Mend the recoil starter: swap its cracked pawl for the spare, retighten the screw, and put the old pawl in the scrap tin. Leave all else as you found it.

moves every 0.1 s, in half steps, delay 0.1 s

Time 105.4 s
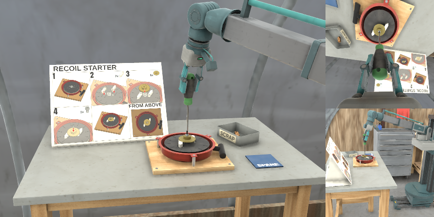C517 R522558508490595530406501467032e544510473

R496508502498670500500
R496508504498670500500
R496508502500670500500
R500508500502670502500
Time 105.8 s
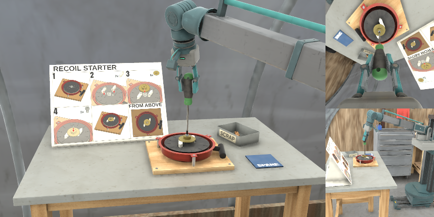C517 R521558508519595524421500561032e526510478

R504508496504666506500
R509508493505648510500
R511508489507622513500
R507508491505582508500
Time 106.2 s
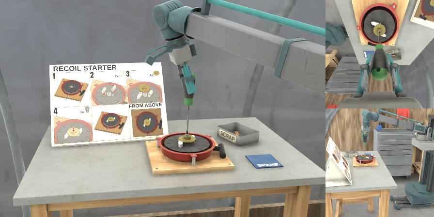C517 R522558508529596506483498599032e522509486

R504508494
R502508498502520502500
hold
R500508500
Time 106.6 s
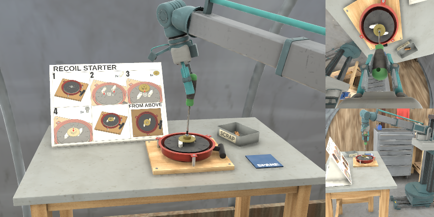C517 R523558506526597499518496598032e524509489

hold
R500506500
R500496502
R500488502498496500500
R496484506496474496500
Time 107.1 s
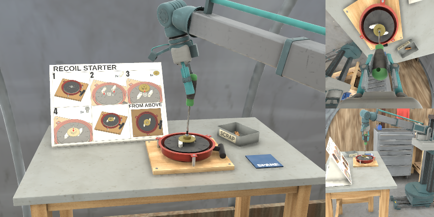C517 R523558506526597499519495598032e525509488

R491486509495444492500
R489492511493402489500
R489498511493370489500
R494498506497348492500
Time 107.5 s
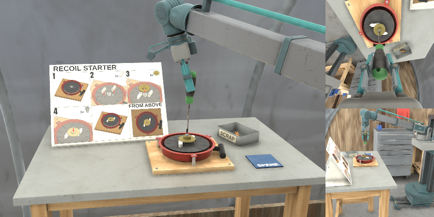C517 R522557507529596503496498600032e522507488

R498498500498338496500
R500498498500334498500
R502500498500332498500
R504500498502332500500
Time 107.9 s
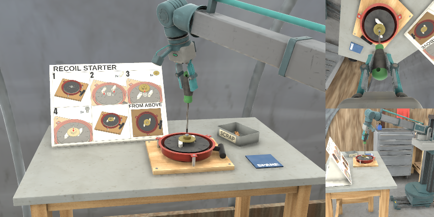C517 R521557508518595525418501558032e529508475

R504498498502332500500
R504498498502332500500
R504498500502332500500
R504498502502332500500
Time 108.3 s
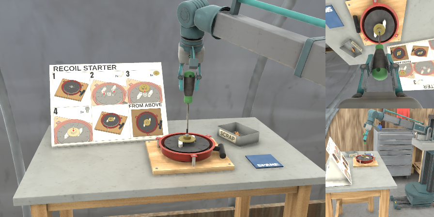C517 R522557508496595530401501484032e540508472

R502498502502332500500
R502498502500332500500
R502500502500332500500
R502500504500332502500
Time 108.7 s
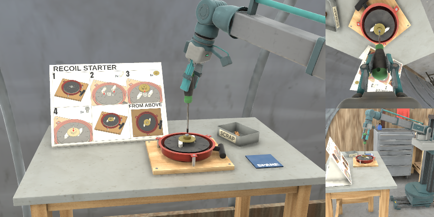C517 R522557508473595513458501409032e553508483

R502500504500332502500
R500498504500332502500
R498498502500330502500
R500498500502330502500
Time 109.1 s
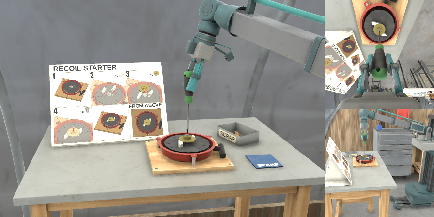C517 R522557509472595487544501410032e551508497

R502500496504334502500
R507502491508354503500
R509502487512380505500
R509502487510420505500
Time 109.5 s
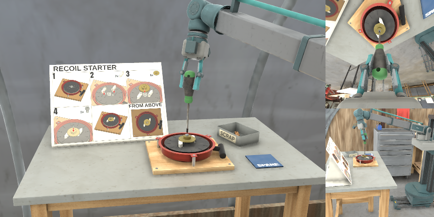C517 R523557508489596473596503472032e543508503

hold
hold
hold
hold
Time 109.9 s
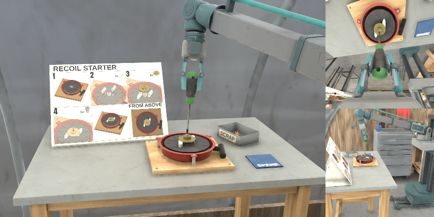C517 R524557507494596474600505498032e541507502

hold
R500500502
R500504502
R500510502
R500514502500504500500
R496512506496526498500
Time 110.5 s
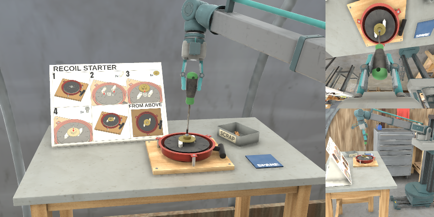C517 R524558507495596474600505498032e541508502

R493508511490556495500
R491506513488596495500
R491506511490630495500
R495506508494652498500
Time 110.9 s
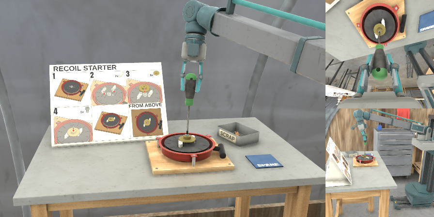C517 R523558508490595472597503477032e543509504

R498506502496664498500
R500506500498668500500
R500506500500670500500
R500508498500670500500
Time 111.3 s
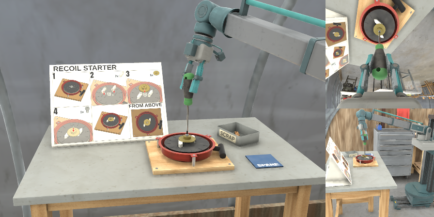C517 R522558509471595488540501409032e553510494

R500508498500670500500
R500508500500668500500
R498508500500668500500
R498508500500668500500
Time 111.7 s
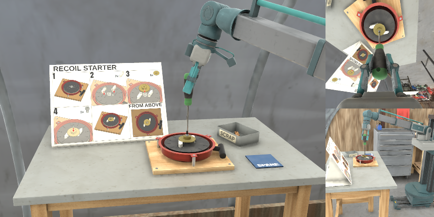C517 R522558508472595515455501411032e552510479

R498508500500670500500
R498508500500670500500
R498508500500670500500
R498508502500670500500
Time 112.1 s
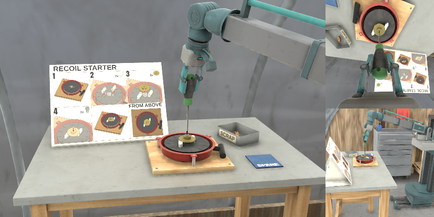C517 R522558508493595531403500478032e540510472

R498508502500670500500
R498508502500670500500
R498508502500670500500
R500508500502670502500
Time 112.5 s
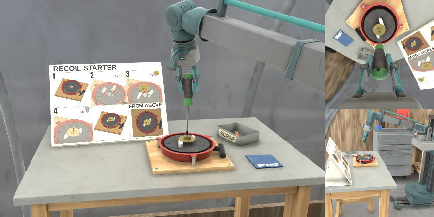C517 R522558508516595526415500552032e529510476

R504508496504666506500
R509508491505646510500
R511508487507620513500
R509508489507580511500
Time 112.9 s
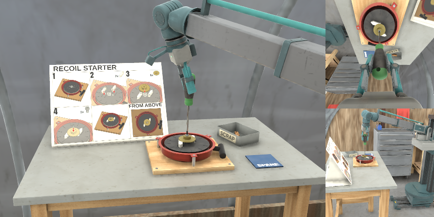C517 R522558508529595506484499599032e522509486

R505508492506546506500
hold
hold
hold
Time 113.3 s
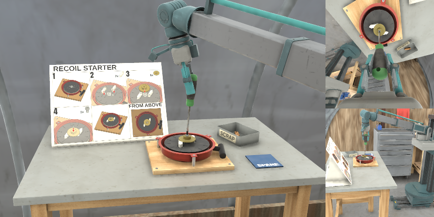C517 R523559506526597500518495598032e525509488

hold
R500496502
R500486502500496500500
R496484506496474496500
R491484509495444492500
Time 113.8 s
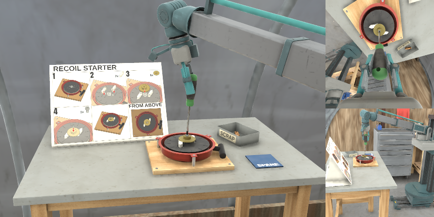C517 R523558506526596499519496598032e525509488

R489492511493402489500
R489498513493370489500
R493500508495348492500
R498498502498338494500
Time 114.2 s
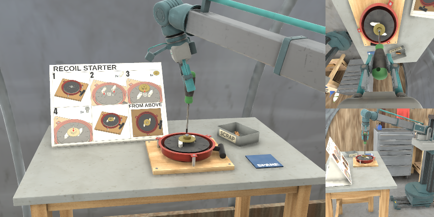C517 R522557508529595507479499598032e522508486

R500498500500334498500
R500498498502332498500
R502500500502332500500
R502498498502332500500
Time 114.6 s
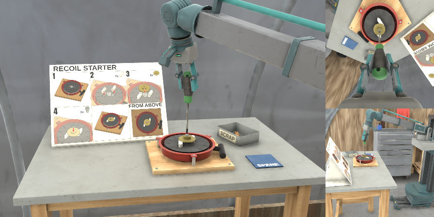C517 R522557508512595528408501539032e533508474

R502498498502332500500
R502498500502332500500
R502498502502332500500
R502498502500332500500
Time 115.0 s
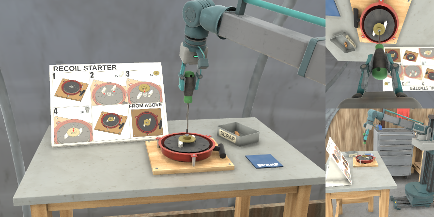C517 R522557508489595529407500464032e544508473

R502498502500332500500
R502498500500332500500
R502498502500332502500
R500498502500330502500
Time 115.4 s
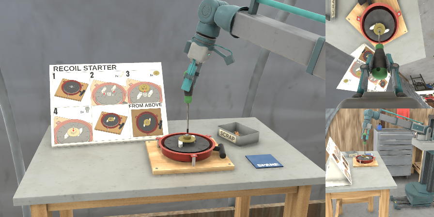C517 R522557508470595507479500402032e554508487

R500498502500330502500
R500500502500330502500
R502500498502332502500
R504500496504336502500
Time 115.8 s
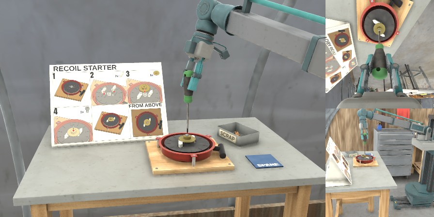C517 R522556509476595481563501422032e549508501

R509500491510354503500
R511502487512380505500
R509502487510420505500
hold
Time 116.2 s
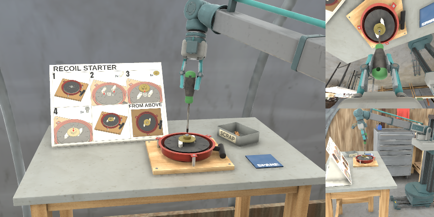C517 R523557508491596473598503479032e543507503

hold
hold
hold
hold
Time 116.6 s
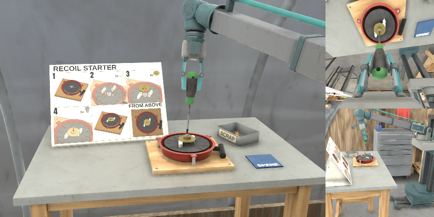C517 R524557507495596474600505498032e541507502

R500502500
R500506500
R500512500
R500516500500504500500
R496514506496526498500
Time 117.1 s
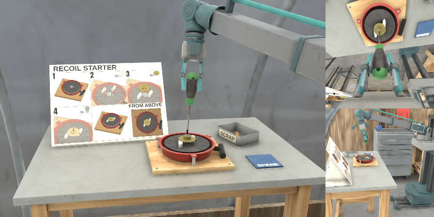C517 R524558507495596474600505498032e541509502

R491508511490556495500
R489506513488596495500
R491506513488630495500
R493508508492652497500
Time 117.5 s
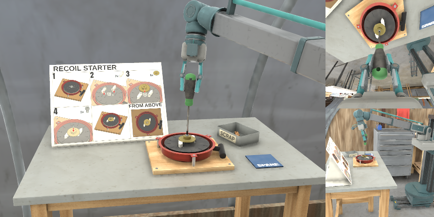C517 R523558508488595472595503469032e543509504

R498508504496664498500
R500508502498668500500
R500508500500670500500
R500508500500670500500
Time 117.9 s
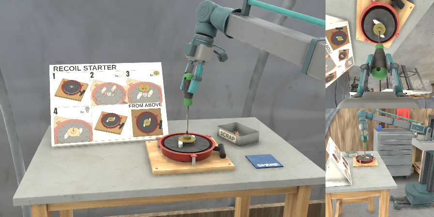C517 R522558508470595491530501405032e553510493

R500508500500670500500
R500508500498668500500
R500508500498668500500
R500508500498668500500
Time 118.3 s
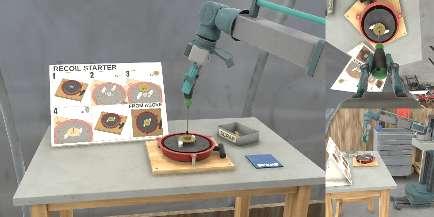C517 R522559508474595518446501416032e552510479

R498508500500670500500
R498508500500670500500
R498508502500670500500
R498508502498670500500
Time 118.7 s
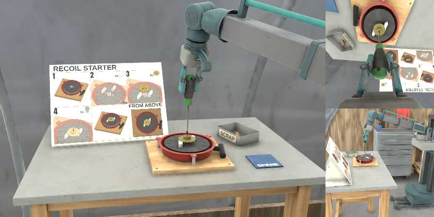C517 R522559508497595532401500488032e540510472

R498508502498670500500
R498508502500670500500
R498508500500670500500
R502508496502670502500
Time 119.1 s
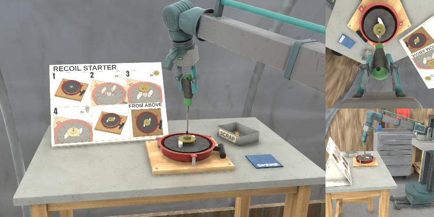C517 R522559508519595525421500561032e529510476

R506508494504666506500
R511508489505648510500
R511508487507622513500
R509508489507582511500
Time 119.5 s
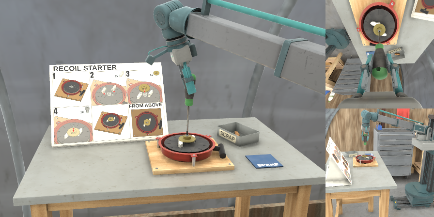C517 R523559507528596503499497600032e523509487

R505508492
hold
R500508500
hold
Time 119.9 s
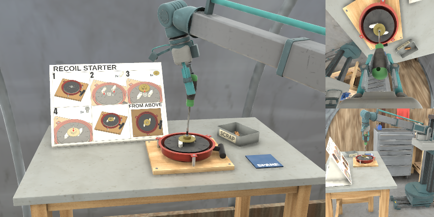C517 R524559506526597500519495598032e525509488

hold
R500496502
R500488502498496500500
R495484508496474496500
R491484511495444492500
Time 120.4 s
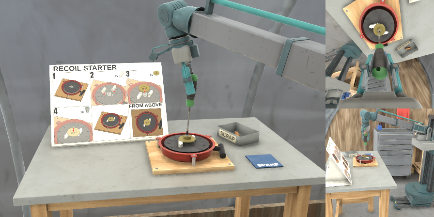C517 R524558506526596499518496598032e525509488

R489490513493402489500
R487498513493370489500
R491500507495348492500
R496498502498338494500
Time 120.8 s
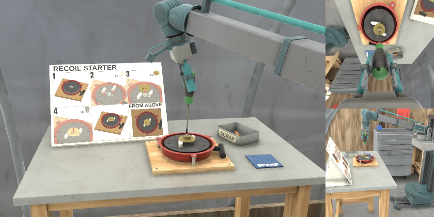C517 R522557508528595512460500592032e523508484

R498498500500334496500
R500500500502332498500
R502500500502332500500
R502500498502332500500
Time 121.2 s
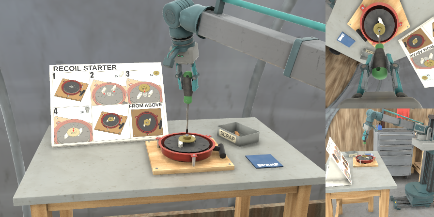C517 R522557508513595528408501538032e529508476

R502498498500332500500
R500498498502332500500
R502498500500332500500
R500498500502332502500
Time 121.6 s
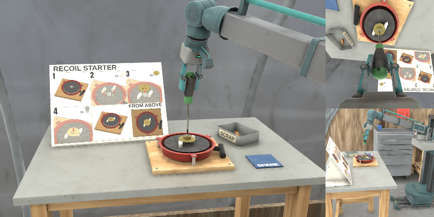C517 R522557508483595526417501444032e547509475

R502498500500332502500
R500498500500332502500
R500498502500332502500
R500498502500332502500
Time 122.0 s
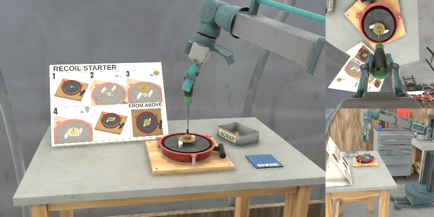C517 R522557508470595507479500402032e553508483

R500500502500330502500
R502500500502330500500
R504500498504330502500
R506500494506336502500
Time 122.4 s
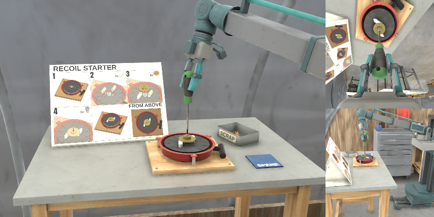C517 R522557508476595481563501422032e551508498

R509500489508354503500
R511502485512380505500
R509502487510420505500
hold
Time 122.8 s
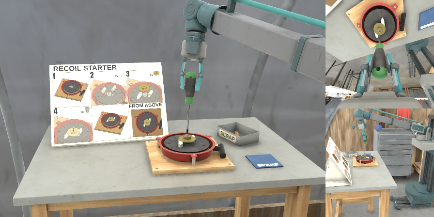C517 R523557507493596473599505490032e542508502

hold
hold
R500500500500498500500
hold
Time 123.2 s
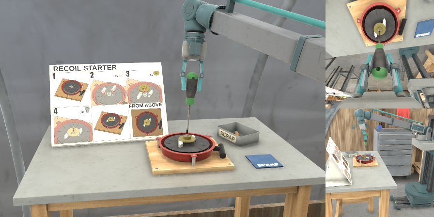C517 R524557506494596474600505499032e541508501

hold
R500502500
R502504500
R502510500
R500516502500504500500
R496514506496526498500
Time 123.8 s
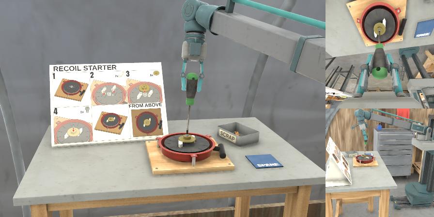C517 R524558506495596474600505499032e542509501

R491510511490556495500
R489510513488596495500
R489510513488630495500
R493510509492652495500
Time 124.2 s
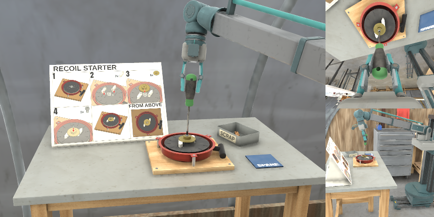C517 R523559508488595472595503469032e545510503

R496510506496664498500
R498510504498668498500
R500510502498668500500
R500510502498668500500
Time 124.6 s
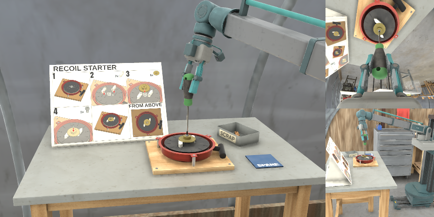C517 R522559508471595488541501409032e553510493

R500510500498664500500
R500510500498648500500
R500510500500622500500
R500510500498582500500
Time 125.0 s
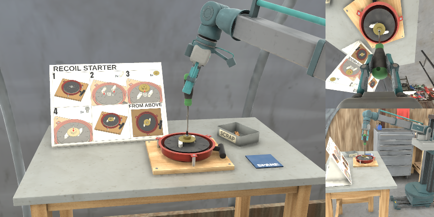C517 R522559508470595511469501405032e553510483

R500510502
R500510502498522498500
hold
hold
